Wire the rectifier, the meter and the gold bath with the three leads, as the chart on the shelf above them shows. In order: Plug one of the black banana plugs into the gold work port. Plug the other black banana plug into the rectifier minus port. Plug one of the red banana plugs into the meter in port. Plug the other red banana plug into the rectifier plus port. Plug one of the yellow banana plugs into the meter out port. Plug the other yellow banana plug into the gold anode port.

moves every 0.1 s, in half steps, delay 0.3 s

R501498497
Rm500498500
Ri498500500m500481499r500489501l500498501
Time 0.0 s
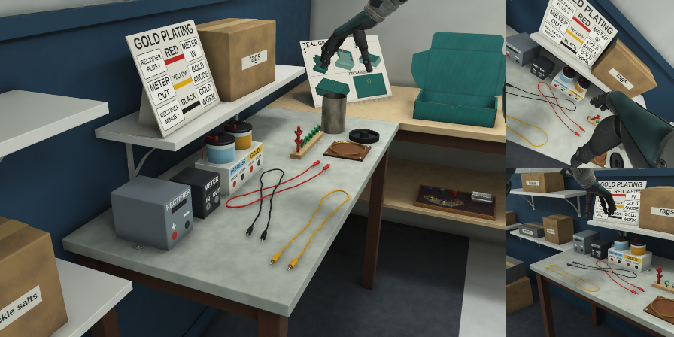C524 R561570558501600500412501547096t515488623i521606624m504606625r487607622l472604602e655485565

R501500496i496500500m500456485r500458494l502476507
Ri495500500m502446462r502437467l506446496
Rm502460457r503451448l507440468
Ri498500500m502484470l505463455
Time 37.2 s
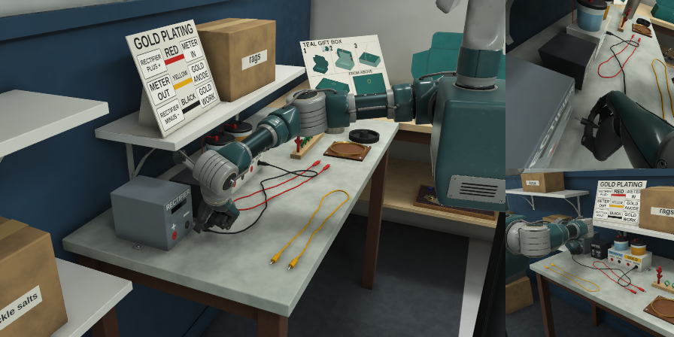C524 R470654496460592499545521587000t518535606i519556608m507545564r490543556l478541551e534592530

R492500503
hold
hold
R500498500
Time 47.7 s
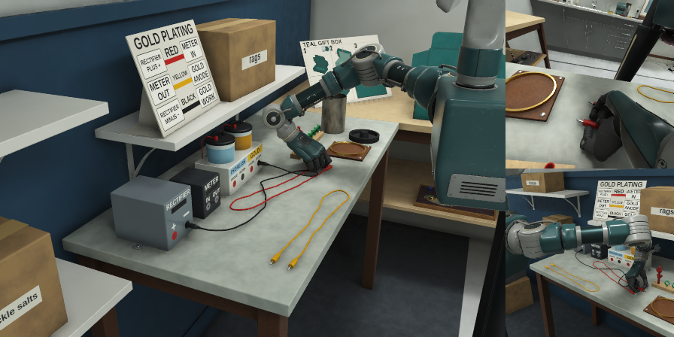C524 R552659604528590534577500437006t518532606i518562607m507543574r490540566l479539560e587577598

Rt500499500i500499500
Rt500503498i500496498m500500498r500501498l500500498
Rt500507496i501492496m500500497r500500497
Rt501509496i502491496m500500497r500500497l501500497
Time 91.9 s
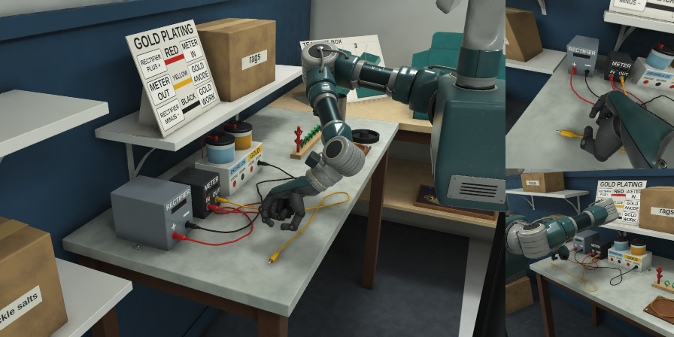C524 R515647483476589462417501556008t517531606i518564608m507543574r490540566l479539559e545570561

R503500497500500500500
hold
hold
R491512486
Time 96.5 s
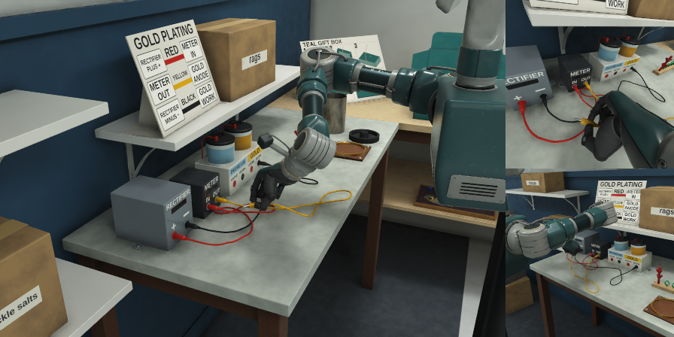C524 R501640505457589485481507598000t518535606i520556608m507545563r490543556l478541551e545572562

R524506615499538498500t501505498i501495498e550504567
R532516614499530498500t501503498i501497498
R534518611500524500500
R536518611500522500500
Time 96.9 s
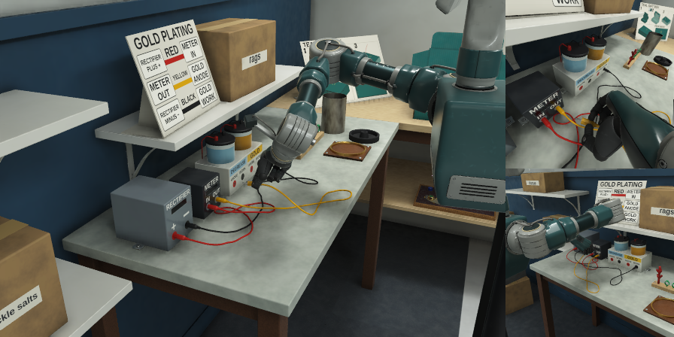C524 R503639529456590499514509599000t518535606i519556608m507545563r490543556l478541551e554569573

R537518610499522498500
R537518610499522498500
R532522606498522501500
R514532591500520500500
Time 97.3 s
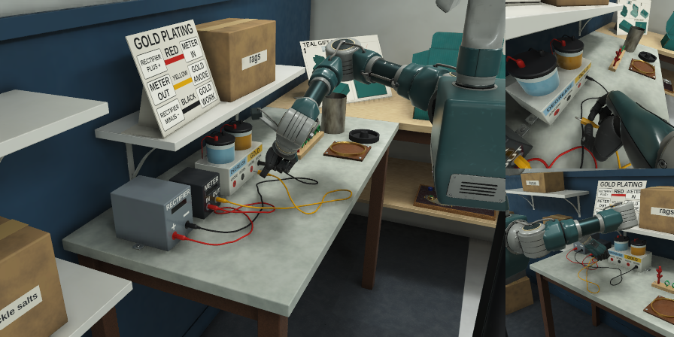C524 R509643550456590505529509595001t518535606i519556608m507545563r490543556l478541551e564570584

R498542571499518498500
R486538543500512500500t500504499i500496498
R484528521500508500500t500505498i500495497
R489516506t500504499i501496498
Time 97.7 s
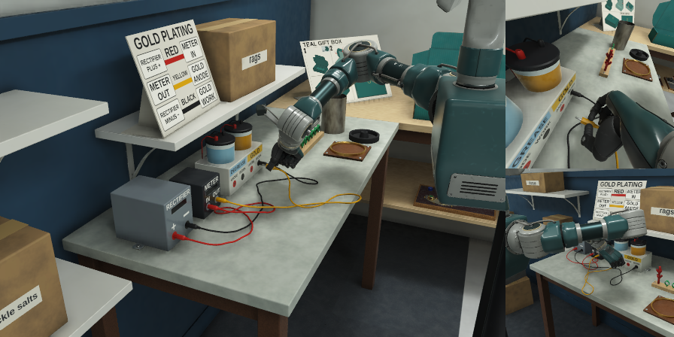C524 R514649571458590510543510590001t518535606i519556608m507545563r490543556l478541551e578574594

R494506500i501496498
hold
Rm500500501r500500501
hold
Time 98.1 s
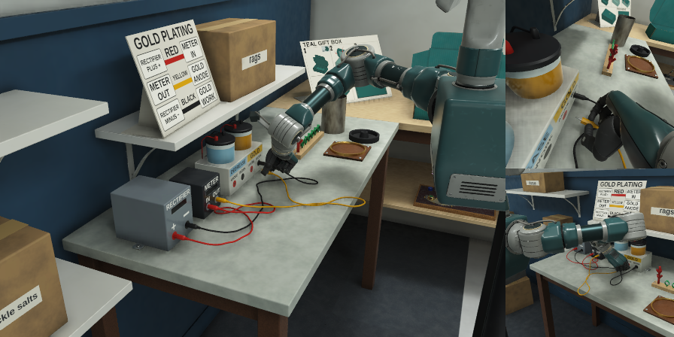C524 R511654576459590512547510587001t518535606i519556608m507545563r490543556l478541551e577577593

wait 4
R503498497
hold
hold
hold
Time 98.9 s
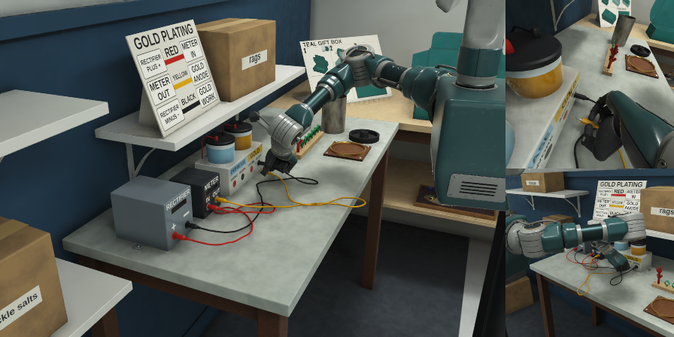C524 R511654576459590512547510588001t518535606i519556608m507545564r490543557l478541551e577577593

R494496502497496492500
R488496507493492486500
R483498506494494489500
R485498505
R487498505
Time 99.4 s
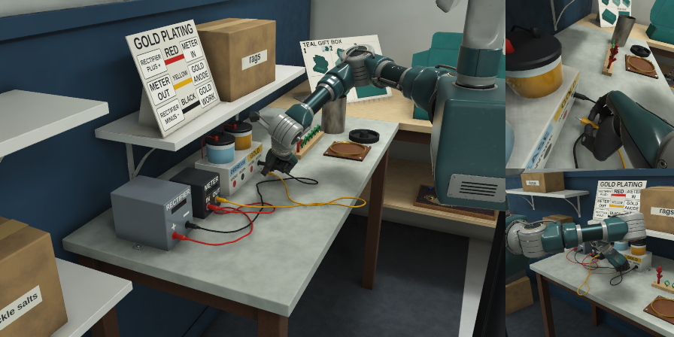C524 R511654576462592510546510588001t518535606i519556608m507545564r490543557l478541551e577576593

R489498504
R491498503
R492498501
hold
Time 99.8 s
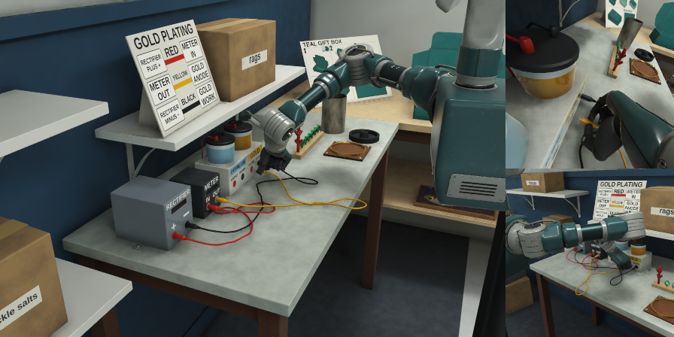C524 R507654578464593507545510589001t518535606i519556608m507545564r490543557l478541551e576576592

hold
R500498500
hold
hold
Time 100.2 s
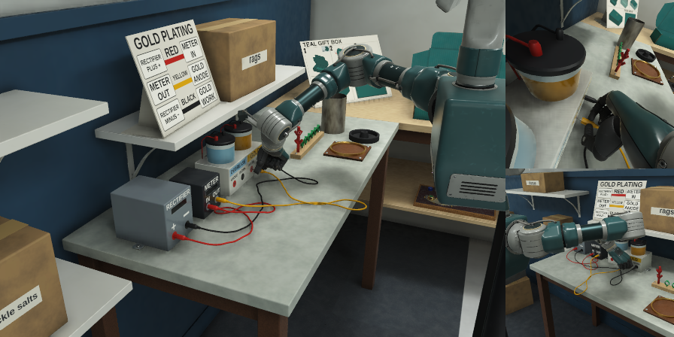C524 R506654578464593507545510589001t518535606i519556608m507545564r490543557l478541551e575576592

Ri501495497r500500499
Rt501505498i501494497m500500499
Rt501506497i501493496
Rt501509495i501491494
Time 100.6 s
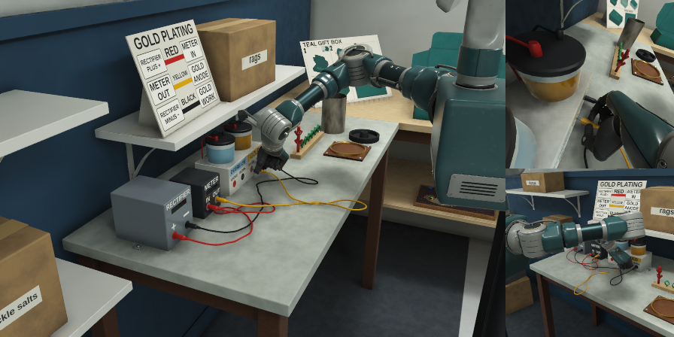C524 R506654578464593507545510589001t518535606i519556608m507545564r490543557l478541551e575576592

R499498496t502515491i503486490m500499501
R497496497t502512494i503489493m499500500
R493496498t501510495i502490494
R491494499t502512494i503488492m500500499
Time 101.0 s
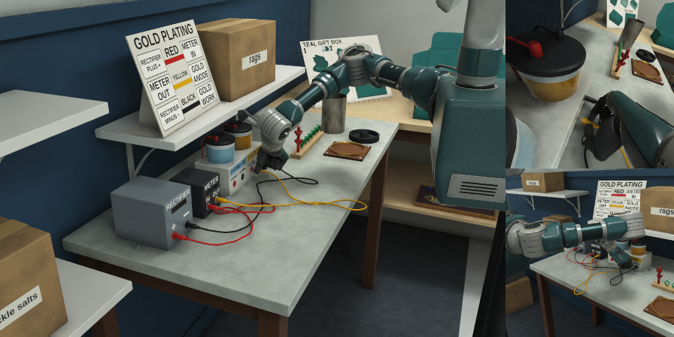C524 R506654578464593507545510589000t518535606i519556608m507545563r490543556l478541551e575576592

R489496500t502514492i503486490
R488496502t503516491i504484489
R486498503t503518489i504482487
R486496503t504520488i505480485
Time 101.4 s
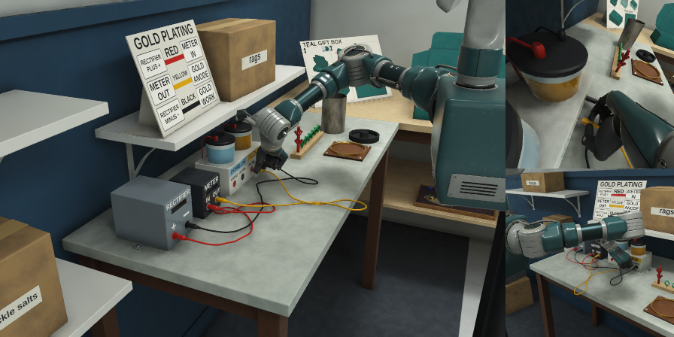C524 R505654578465593507545510589000t517536606i518556608m506545563r490543556l478541551e575576592

R484496504
R482496504
R482496504
R482496504
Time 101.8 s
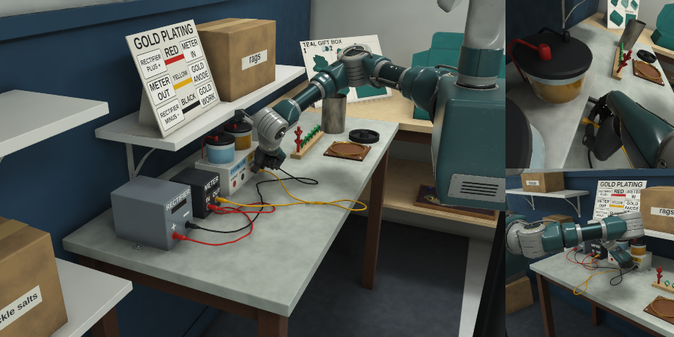C524 R504654579465593507545510589000t516537605i518556608m506545562r490543556l478541551e574576591

R484494504
R482494504
hold
hold
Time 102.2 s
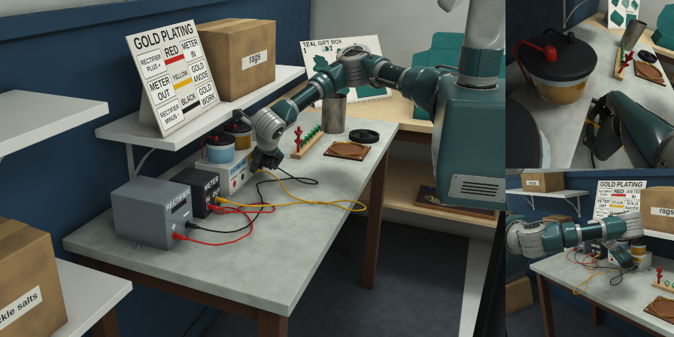C524 R503654580465593507545510589000t516537605i518557608m506545562r490543556l478541551e573577591

hold
R492496501
R499496496
R504496494
R506496494
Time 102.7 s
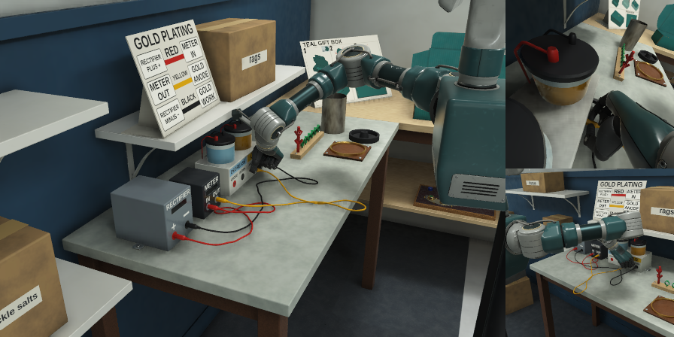C524 R502654580465593507545510589000t515537605i518557609m506545562r490543556l478541551e573577591

R506496494t505519488
hold
hold
hold
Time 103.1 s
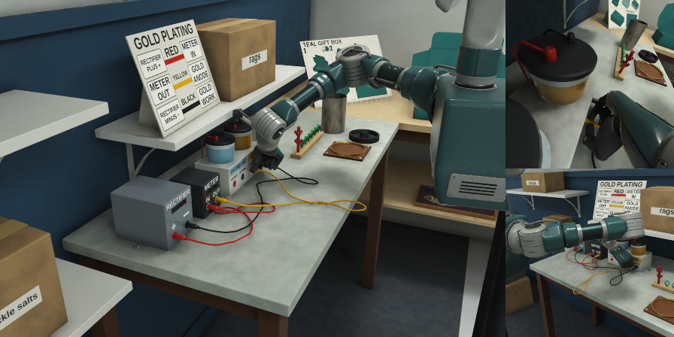C524 R502654580464593507545510589000t516537606i518557609m506545562r490543556l478541551e574576591

R501498497
hold
R503498497
hold
Rt503517489i504482487
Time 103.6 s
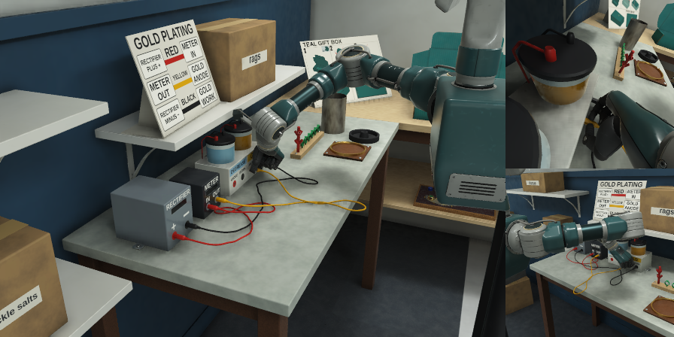C524 R503654580464593507545510589000t516537606i518556609m506545562r490543556l478541551e574576591

Rt501507496i502492495
Rt500499500i500501500
hold
Rt500498500i499502500
Rt500497501i500502500
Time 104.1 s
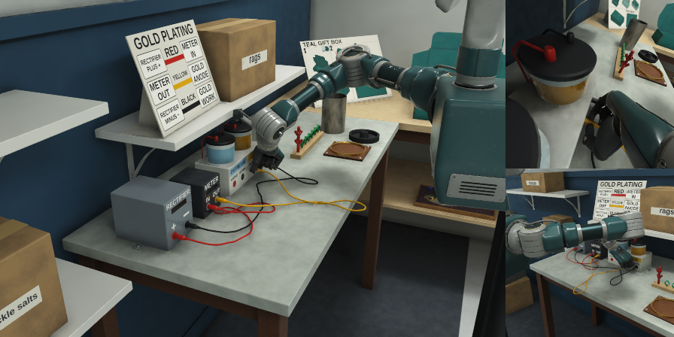C524 R503654579464593507545510589000t516536606i519557609m506545562r490543556l478541551e574576591

Rt500495500i499505499m500500501r500500501
Ri499505499m500499505r500500503l500499504
Rt501498500m500498507r500498506l500499503
Ri500501500m500499507r500499503l501498505
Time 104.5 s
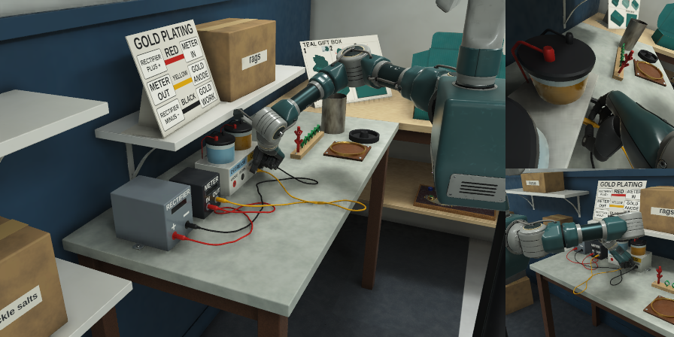C524 R503654579464593507545510589005t516533606i518560609m506545563r490543556l478541551e574576591

Rm500500506r500497504l501499504
R503492497m500501504r500498504l501499504
R508482493i500499500m500500503l500500502
R514468491r500500502l500500502
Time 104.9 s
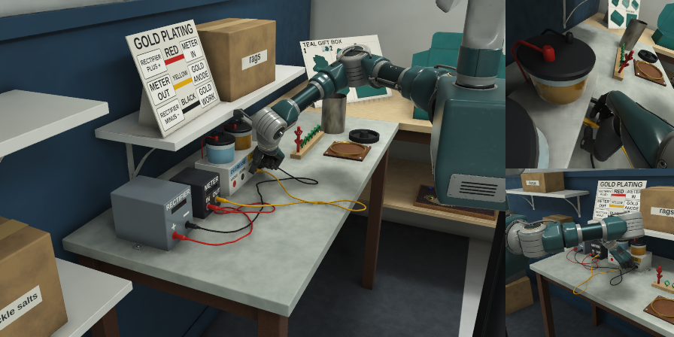C524 R503654579464593507545510589007t517531606i518564608m507543571r490541562l479539557e574576591

R519460489t500498500i500501499l500500501
R529456485502496499500t499492500i499507499r500501501
R538458482503490497500t499491502i499509500
R554448474505484496500t499493501
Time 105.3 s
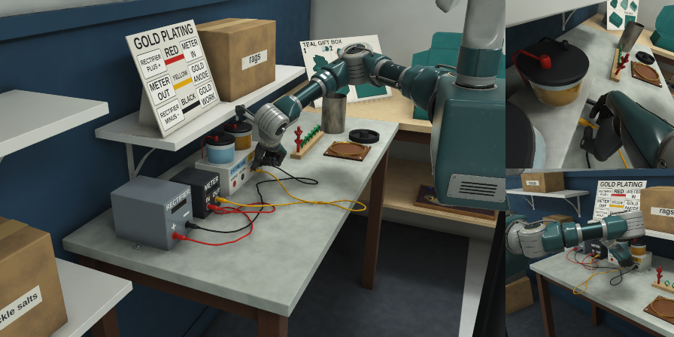C524 R505648578464593507545510589008t517531606i518563608m507543574r490540565l479539560e576574592

R569438469506480494500t500497500
R580428463506478494500
R580428463506476494500
R574434465506478494500
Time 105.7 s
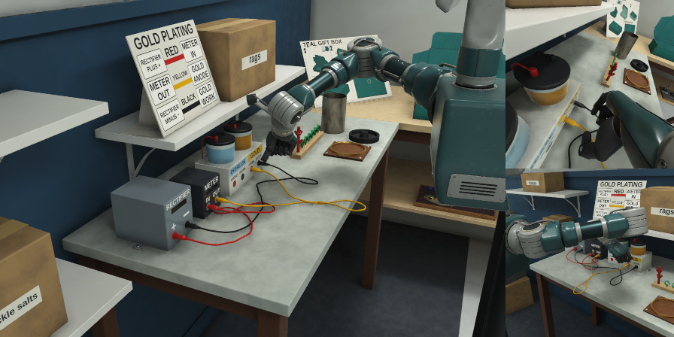C524 R516638573466594506536507593021t516522607i517572608m507543574r490540566l479539560e584570596

R564442471506480494500e541476509
R549456476505486496500e532478506
R534470483503490497500e524480502
R519484489e515486501
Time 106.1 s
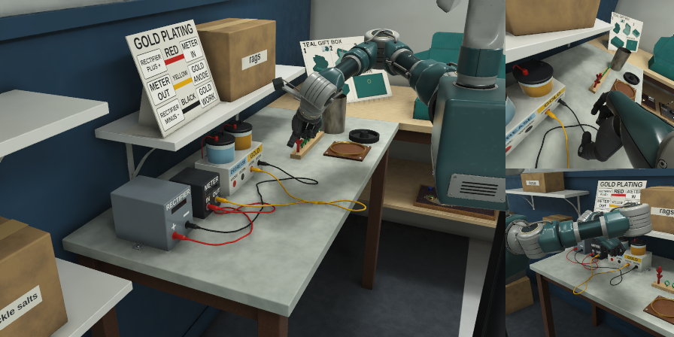C524 R530626567468595505522502597021t517522607i517572608m507543574r490540566l479539560e592566598

hold
hold
hold
hold
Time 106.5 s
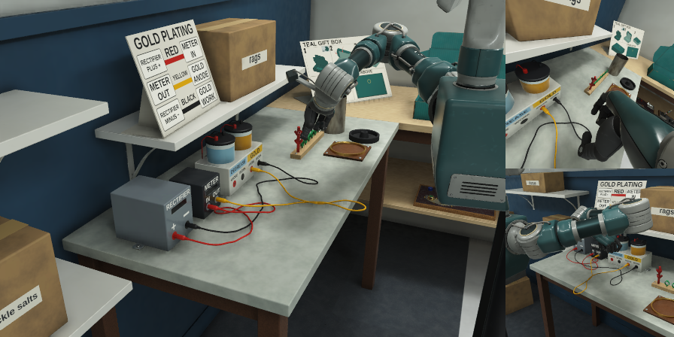C524 R536620565470595505516500599021t517522607i517572608m507543574r490540566l479539560e597561599

R501498497
hold
hold
hold
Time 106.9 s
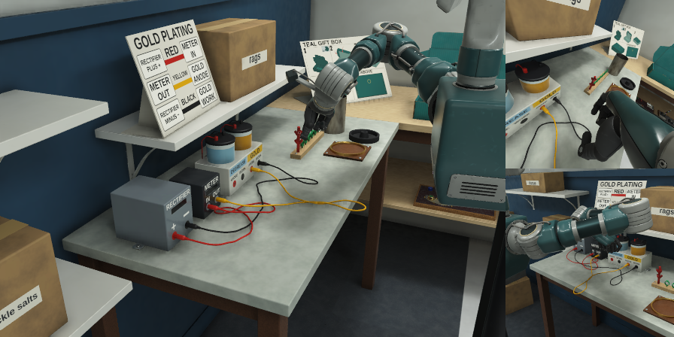C524 R536620565470595505516500599021t517522607i517572608m507543574r490540566l479539560e597561599

hold
hold
hold
hold
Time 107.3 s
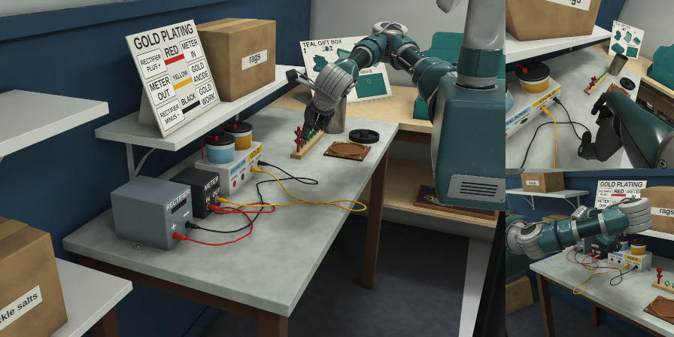C524 R536620565470595505516500599021t517522607i517572608m507543574r490540566l479539560e597561599

done
